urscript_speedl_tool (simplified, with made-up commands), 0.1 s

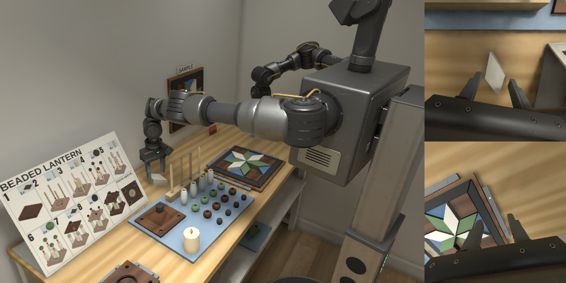R 236 671 1357, 0 100 0, 69 0 72, 50. L -216 727 1078, 1 100 0, -75 1 -66, 56. Base. Camera 779, 1 47 88, 100 -3 0

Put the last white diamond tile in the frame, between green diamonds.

right: speedl(in_tool([0.000, 0.000, 0.000, 0.00, 0.00, 0.00]), a=5)
right: rq_move(140)
left: speedl(in_tool([-0.003, 0.001, 0.026, 0.00, 0.00, 0.00]), a=5)
left: rq_move(126)
set_base([0.000, 0.000, 0.00])
